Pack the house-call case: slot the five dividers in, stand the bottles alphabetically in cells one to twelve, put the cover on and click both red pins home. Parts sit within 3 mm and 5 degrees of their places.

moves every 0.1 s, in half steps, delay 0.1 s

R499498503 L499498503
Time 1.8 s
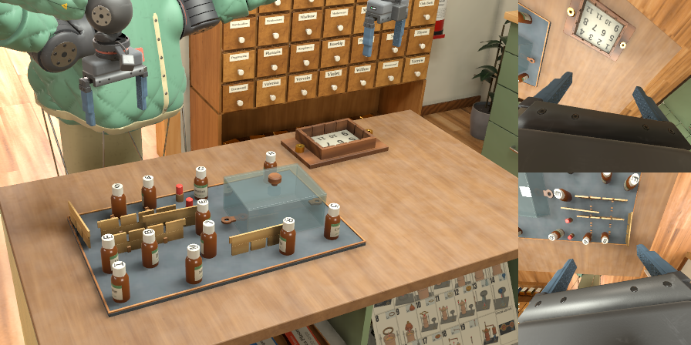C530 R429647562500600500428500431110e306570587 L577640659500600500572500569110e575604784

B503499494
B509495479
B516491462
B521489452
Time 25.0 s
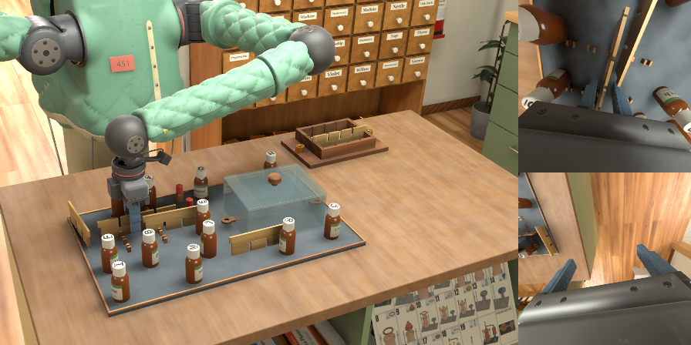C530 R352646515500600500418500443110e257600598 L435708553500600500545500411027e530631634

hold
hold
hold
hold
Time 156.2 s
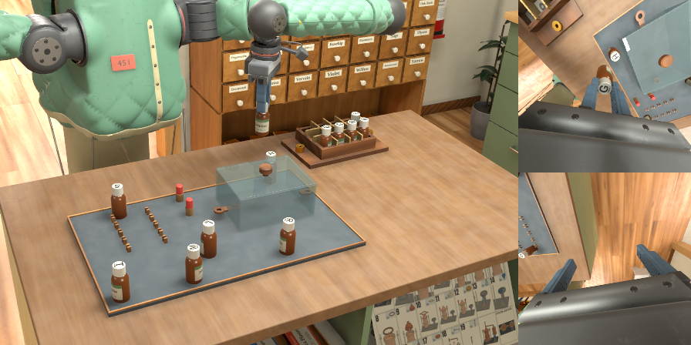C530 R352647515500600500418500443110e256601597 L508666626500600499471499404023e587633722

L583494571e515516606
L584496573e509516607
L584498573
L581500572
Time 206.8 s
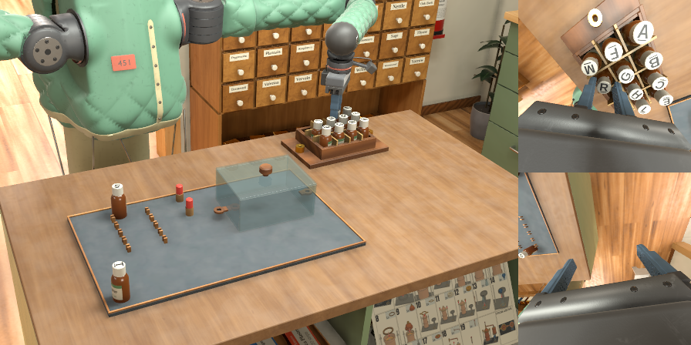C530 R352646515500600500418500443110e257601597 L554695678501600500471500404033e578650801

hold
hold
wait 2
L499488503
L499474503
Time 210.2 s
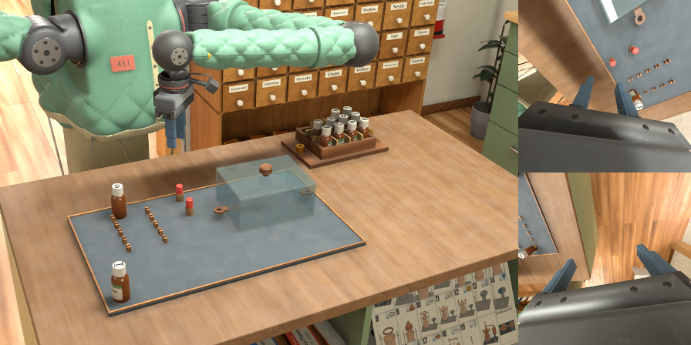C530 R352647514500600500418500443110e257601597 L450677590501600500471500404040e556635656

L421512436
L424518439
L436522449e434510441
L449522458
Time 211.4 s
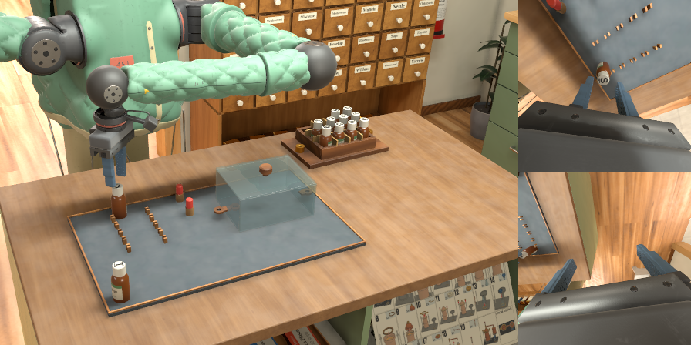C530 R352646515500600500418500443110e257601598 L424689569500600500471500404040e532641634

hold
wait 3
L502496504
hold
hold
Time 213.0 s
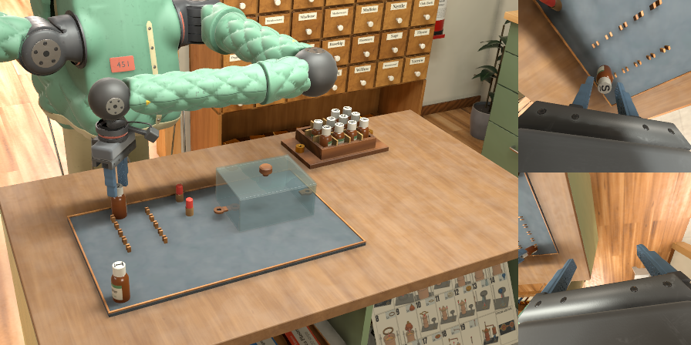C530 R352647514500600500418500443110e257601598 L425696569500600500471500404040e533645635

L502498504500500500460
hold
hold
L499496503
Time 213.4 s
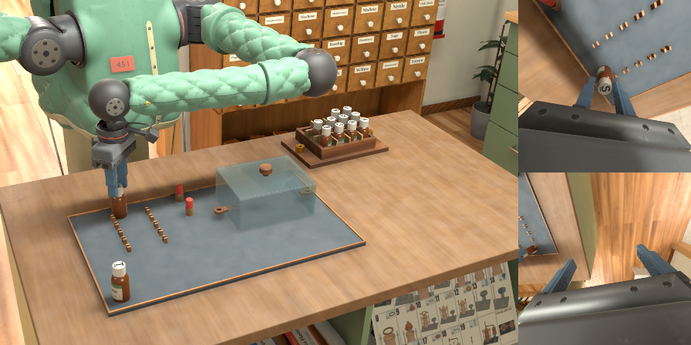C530 R352647515500600500418500443110e257601598 L425696570500600500471500404023e533645635

hold
hold
hold
L502486504
L504472505
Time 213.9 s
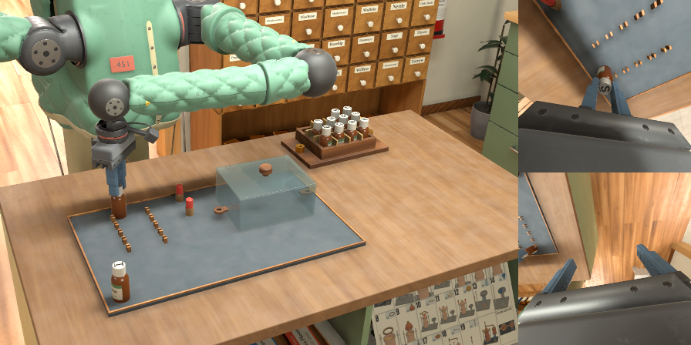C530 R352647514500600500418500443110e257601598 L425696570500600500471500404023e533645635

L510460511e501480502
L518452518e508476507
L525446526e518476516
L533446531
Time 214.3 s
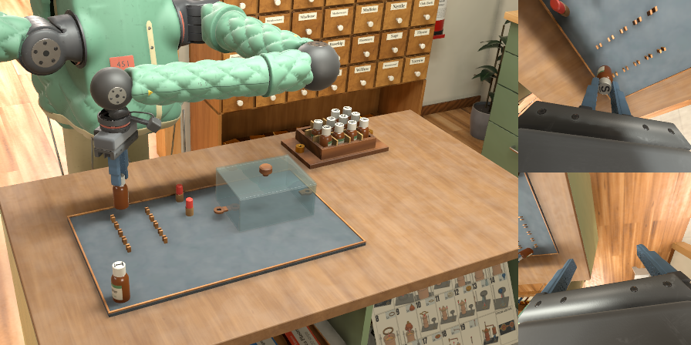C530 R352647515500600500418500443110e257601597 L427687572501600499471500404023e536639638

L543440539
L553434546
L562436557
L570448564e558484557
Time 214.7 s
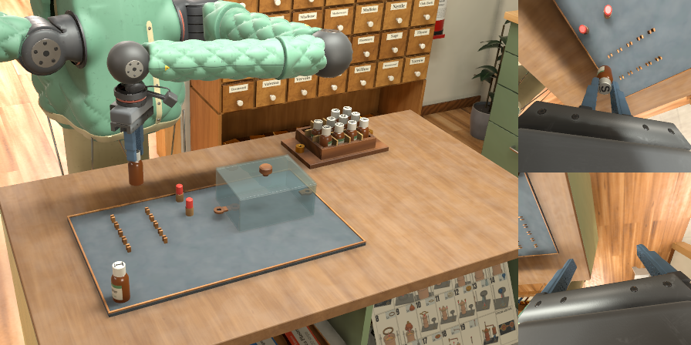C530 R352647514500600500418500443110e257601597 L437675580500600499471499404023e546633647

L577460568e561490564
L580470570e562494570
L584478573e567502579
L586482574e567508585
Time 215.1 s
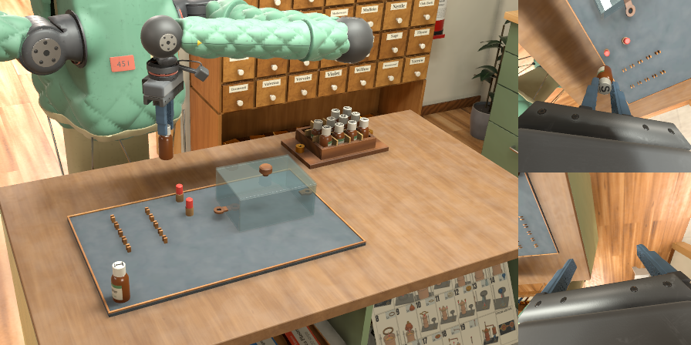C530 R352647515500600500418500443110e257601597 L451668593500600499471499404023e557631659

L584490575e560514584
L584494575e558514590
L584496575e557516597
L584496575e553516601
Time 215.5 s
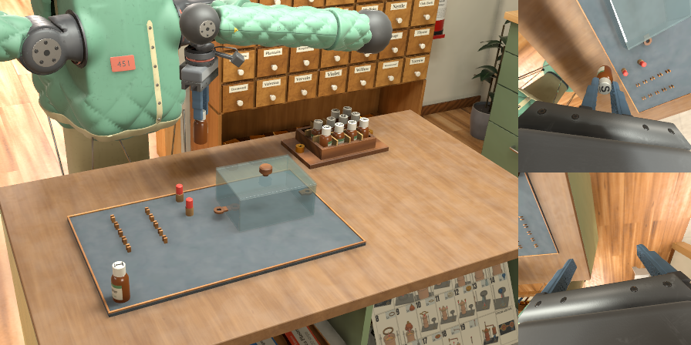C530 R352646515500600500418500443110e256601597 L472666610500600499471499404023e575633685

L587498576e548520606
L586496574e543516608
L585496572e537516611
L584498573e533518615
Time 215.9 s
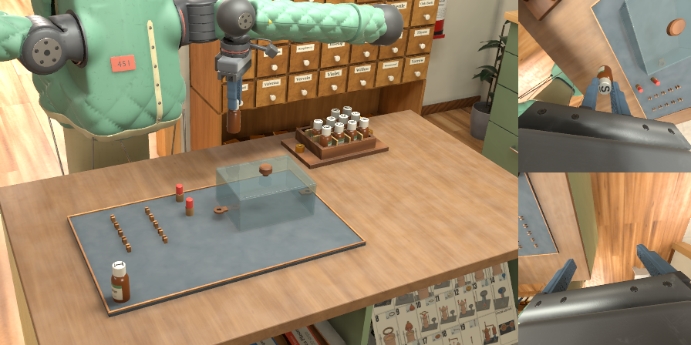C530 R352646515500600500418500443110e256601597 L491665626500600499471499404023e585636711

L582498574e526520616
L584498575e520516621
L587498576
L587498576
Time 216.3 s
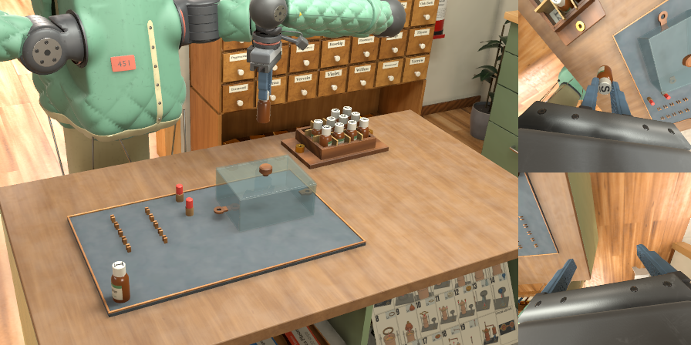C530 R352647515500600500418500443110e256601597 L509666642500600499471499404023e590639738

L584502575
L584508573
L583516571e487518617
L574524567e483514608
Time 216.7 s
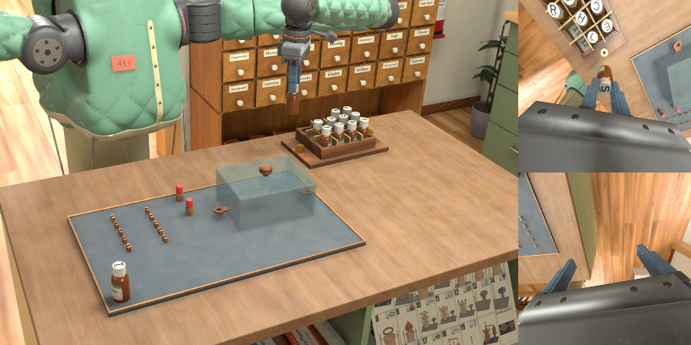C530 R352647515500600500418500443110e257601597 L528667657500600499471499404023e589644766

L562528557
L553528546
L545528538
L538526533
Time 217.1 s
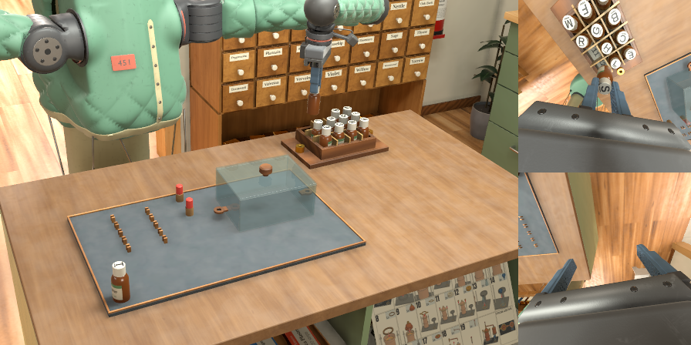C530 R352647515500600500418500443110e257601597 L541674668500600500471500404023e584647785

L525528524
L514526515
L505518506
L502510504
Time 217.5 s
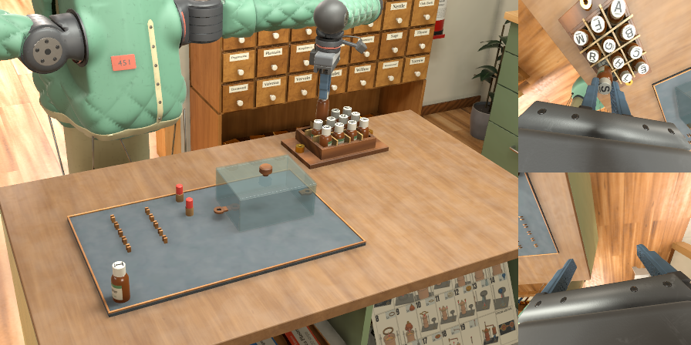C530 R352646515500600500418500443110e257601597 L545679672500600500471500404023e583648791

hold
hold
hold
hold
L502502504
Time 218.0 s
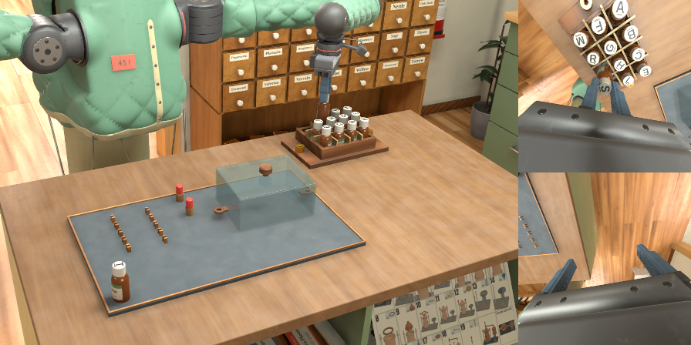C530 R352646515500600500418500443110e257601597 L546681673500600500471500404023e582648791

L503508505
L501516506
L500522504
L501534502
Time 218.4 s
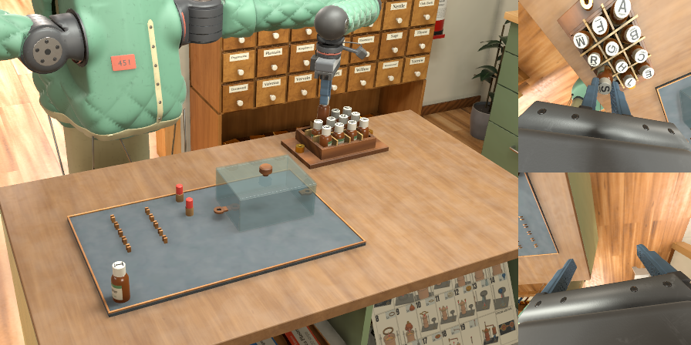C530 R352646515500600500418500443110e257601597 L546684673500600500471500404023e582649793

L501544502
L499540503
L499528503
L499518503
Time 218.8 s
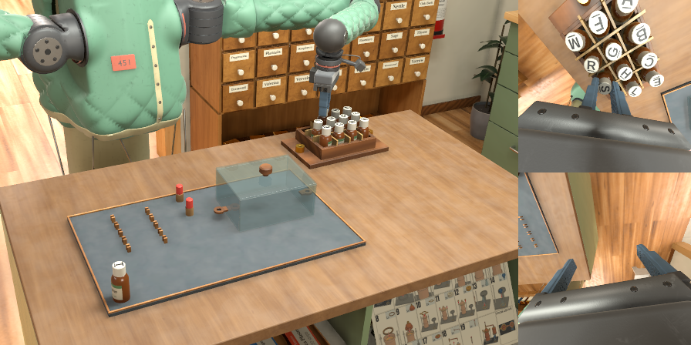C530 R352646515500600500418500443110e257601597 L546693673500600500471500404023e582651794

L499510503500500500510
L501504502500500500509
hold
hold
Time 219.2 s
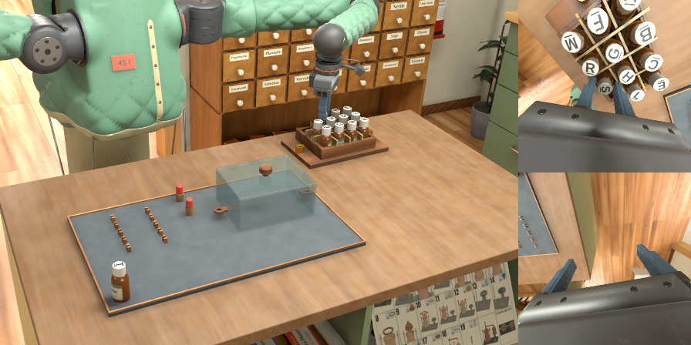C530 R352647515500600500418500443110e257601597 L546695673500600500471500404032e581651794

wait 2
L499486503
L498472501
L494464492
Re509492496 L487462482500500500509e514490460
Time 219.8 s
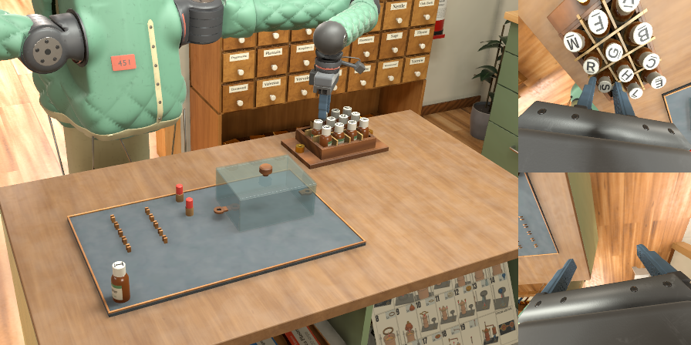C530 R352646515500600500418500443110e257601597 L546692673500600500471500404032e582651793

L478468468
L473472457
L466466447
L464458442
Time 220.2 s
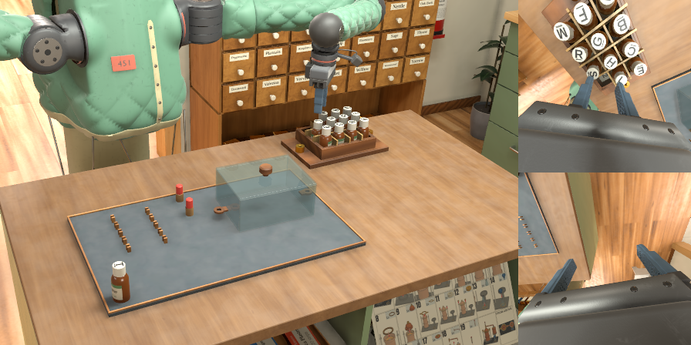C530 R352646515500600500418500443110e257601597 L542685666501600500471500404041e585649783

L452466428
L444482416e520494371
L440492407e513494361
L442496406e507496366
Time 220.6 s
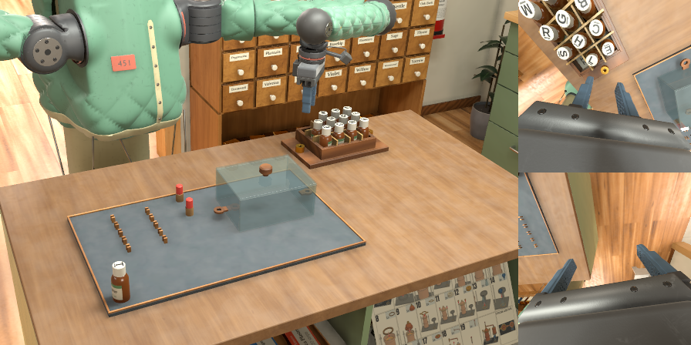C530 R352646514500600500418500443110e257600597 L530679648500600500471500404041e590647753

L442500406e499502363
L443496408e492498371
Re508492494 L441496409e485496372
L441496409e478498371
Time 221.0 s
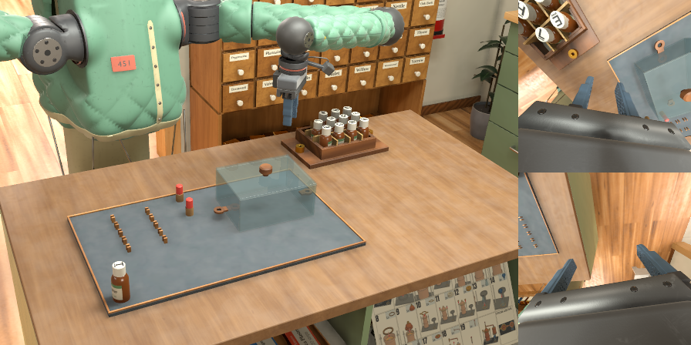C530 R352647515500600500418500443110e257602597 L517679627501600500471500404041e589646724

L444496409e473494378
L442502410
L443496408
L442498406
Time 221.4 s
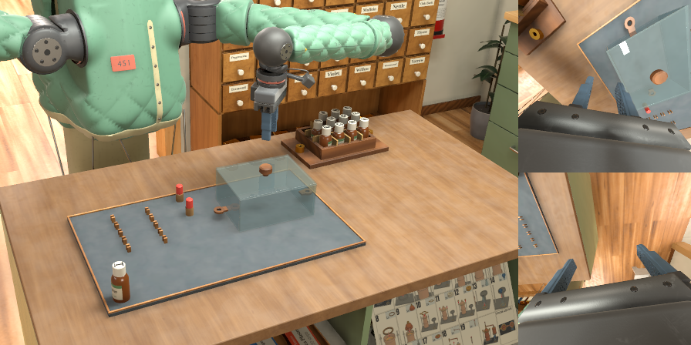C530 R352647514500600500418500443110e257601597 L506679609501600500471500404041e584645705

L443498408
L441496409e450498395
L441496409e445492398
L444496409e439492400
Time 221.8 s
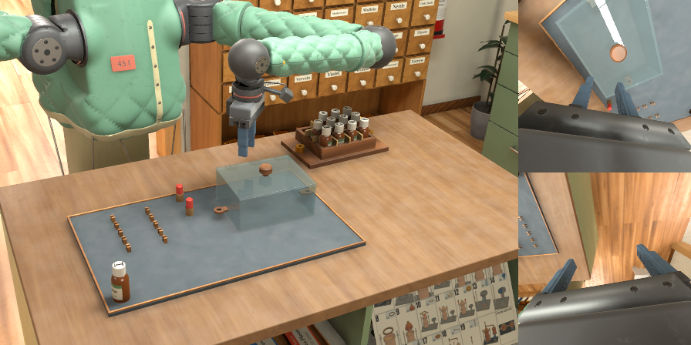C530 R352647514500600500418500443110e256601597 L493679588500600500471501404041e574645682

L443496408
L442496406
L443498408
L443498408e426500414
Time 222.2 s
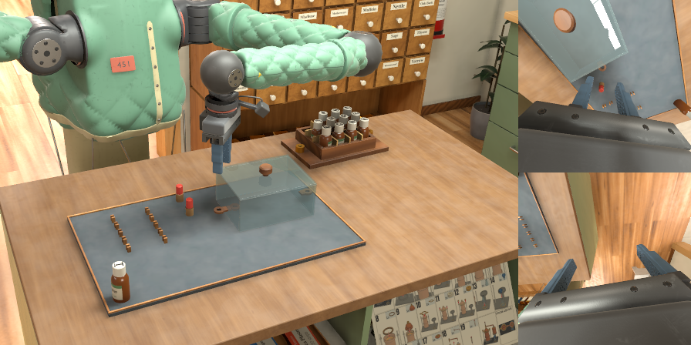C530 R352647514500600500418500443110e257601598 L480679567500600500471501404041e561643662

L443498408e420496416
L443496408e415492419
L442500406
L442496406
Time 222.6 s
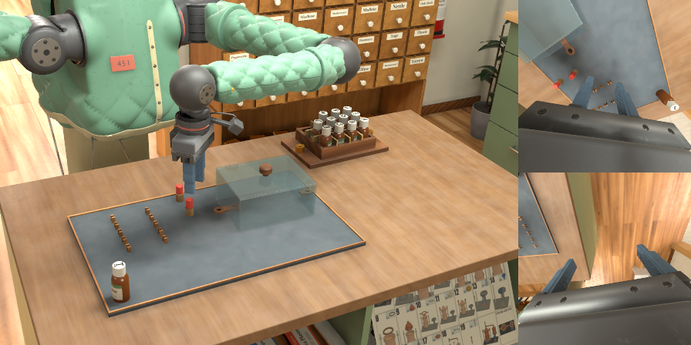C530 R352647515500600500418500443110e257601598 L466679544500600501471501404041e541641641

L443500408
L443500408e394500431
L444504407e386498433
L447508412e381504437
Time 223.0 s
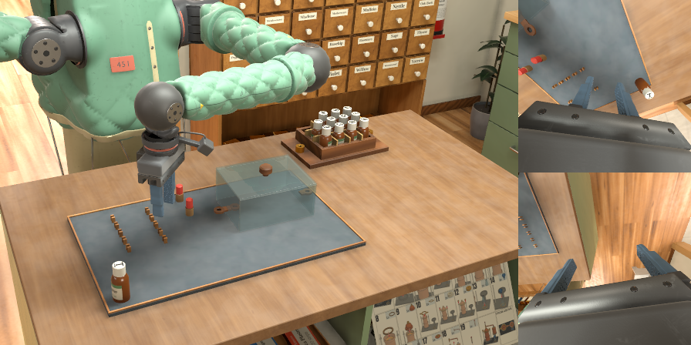C530 R352647514500600500418500443110e257601598 L455680526500600501471501404041e525640630

L451516421e386508446
L463520436
L471514448
L475514457
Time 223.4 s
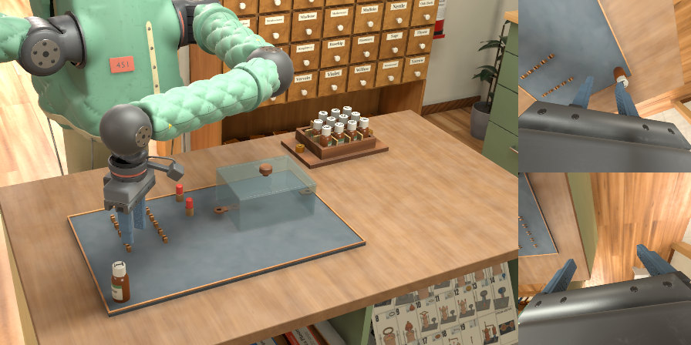C530 R352647514500600500418500443110e257601598 L444683508500600501471501404041e504640620

L479514466498500501500
L484516476
L494512487
L499506498
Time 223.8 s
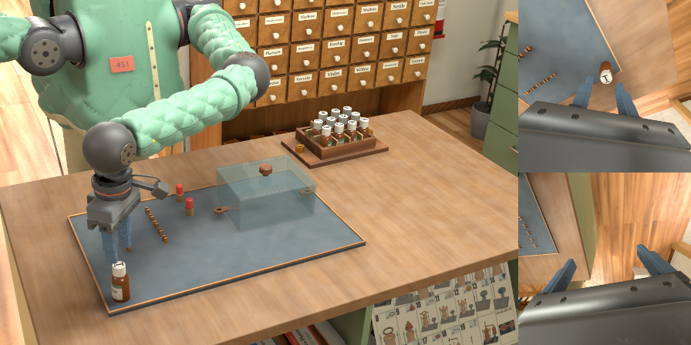C530 R352647514500600500418500443110e257601598 L439687500500600500471500404041e492642615

hold
L502498504
hold
hold
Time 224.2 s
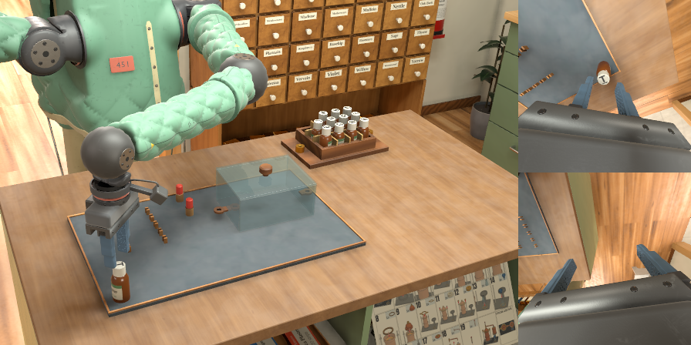C530 R352646515500600500418500443110e257601598 L438689499500600500471500404041e491643615

L502506504
L503516505
L503526505
L503528505
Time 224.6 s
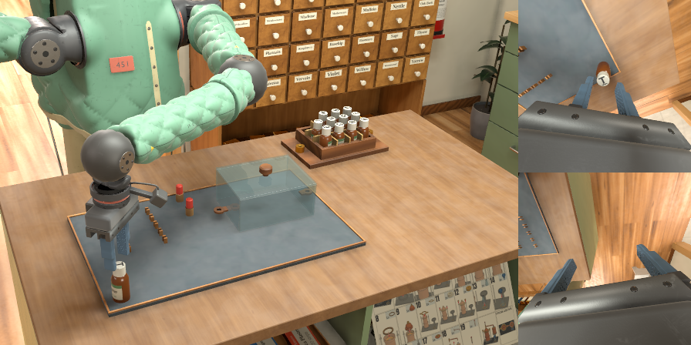C530 R352647514500600500418500443110e257601598 L439691499500600500471500404041e492645615

L500522504
L499510503
hold
hold
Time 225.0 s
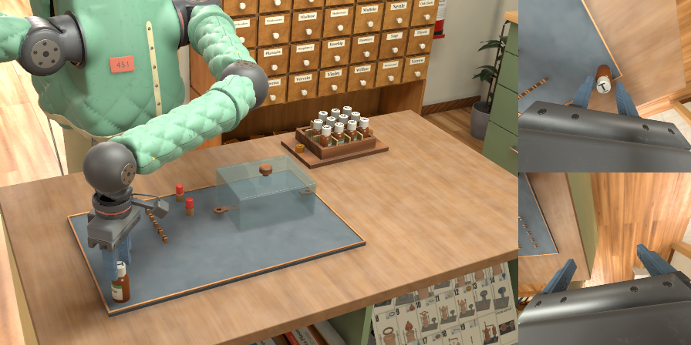C530 R352647514500600500418500443110e257601598 L439696499500600500471500404041e492647615

L502496504500500500460
hold
L500496504
hold
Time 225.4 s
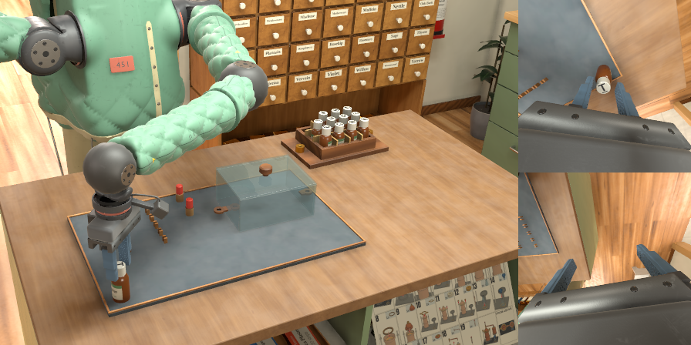C530 R352647514500600500418500443110e257601598 L439696499500600500471500404023e492647615

hold
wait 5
Le477500493
hold
hold
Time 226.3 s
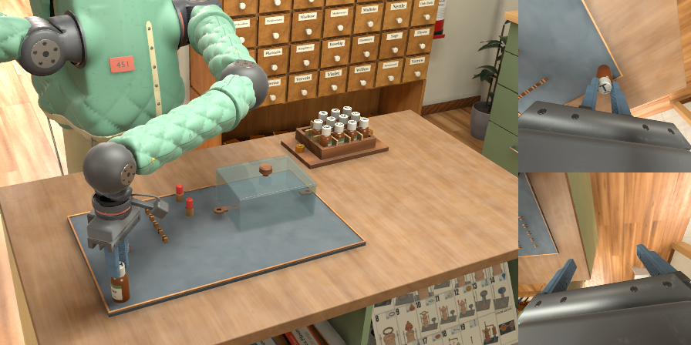C530 R352647515500600500418500443110e257601598 L439696499500600500471500404023e492647615

L501484506
L502470508
L505456511
L509448518e493478499
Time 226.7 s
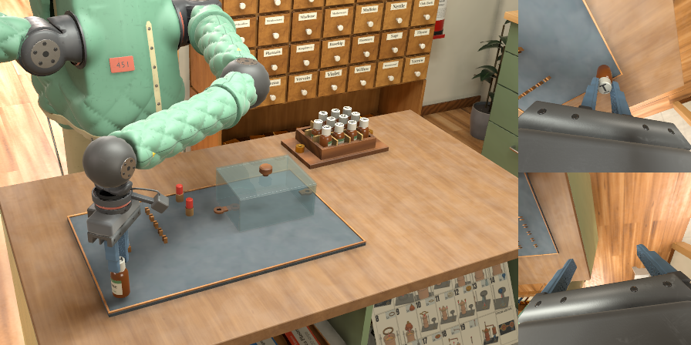C530 R352647514500600500418500443110e257601598 L439691500500600500471500404023e493644616

L513442527e506474504
L519440535e520474510
L526434545
L530424554
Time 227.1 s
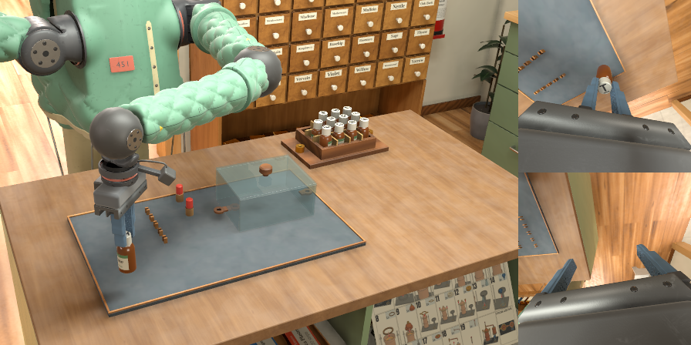C530 R352646515500600500418500443110e257600598 L443679507500600500471500404023e502637619

L536426567
L543438577
L548450586e574488540
L549460589e573492543
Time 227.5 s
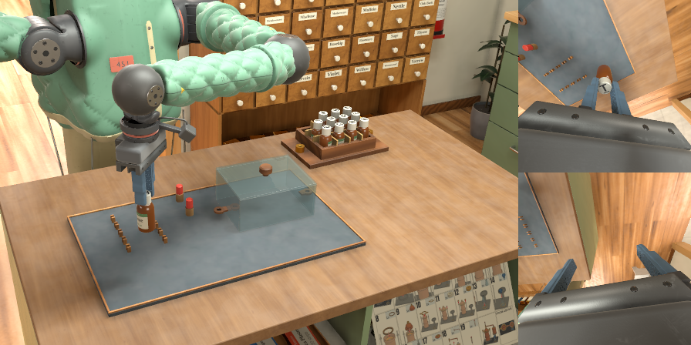C530 R352646515500600500418500443110e257601598 L452666522500600499471499404023e520632628

L553470592e575502546
L555478596e578506552
L556484599e579500558
L556490599e577478568
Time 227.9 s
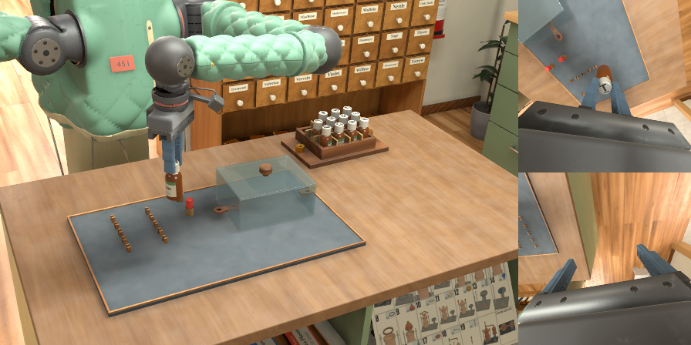C530 R352646515500600500418500443110e256601598 L463661542500600499471499404023e539631641

L556492599e575476573
L557492601e568490569
L557498601e566508568
L559500600e566516573
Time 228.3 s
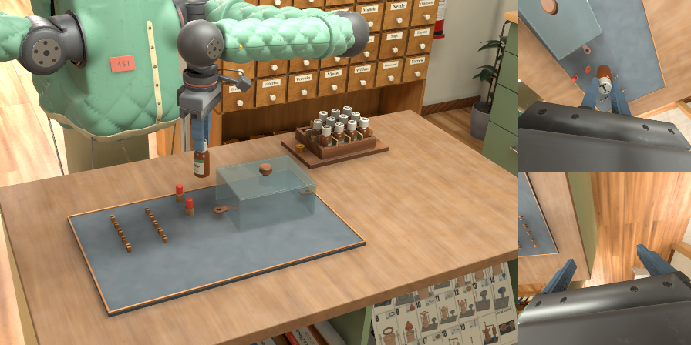C530 R352646515500600500418500443110e256601598 L475660563500600499471499404023e556627658

L558498599e563514576
L556498599e559516578
L556498599e553512579
L557498601e550512582
